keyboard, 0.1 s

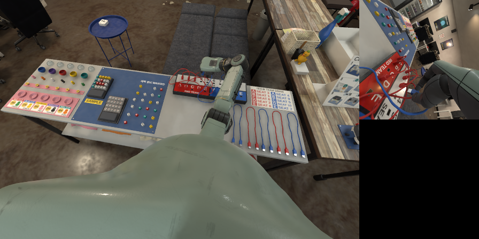R 152 672 697, -8 85 53, -95 -22 21, 2, tips 21 40 149, 22 68 151, 8 54 76, -13 52 67. Base. Camera 801, 0 88 47, 100 0 0

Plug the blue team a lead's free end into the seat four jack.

> f4 x2
